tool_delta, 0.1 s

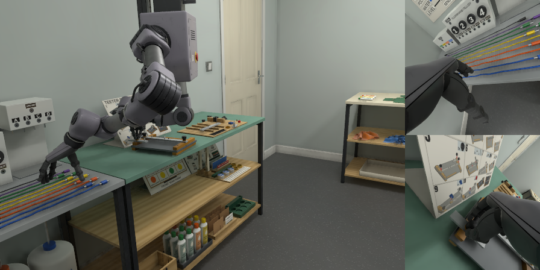R -390 467 1784, 0 100 0, 26 0 97, 20, tips 13 28 124, 22 62 126, 5 64 126, -12 42 56, -28 39 52. L -482 408 1041, 0 100 0, 99 0 -10, 96, tips 15 12 123, 26 -105 124, 5 -106 125, -16 -106 122, -40 -102 103. Base. Camera 541, -1 26 97, 100 4 0

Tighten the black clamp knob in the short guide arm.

R500499500500500483501t500500499i500500499m500501499r500500501l500499499 L500499500
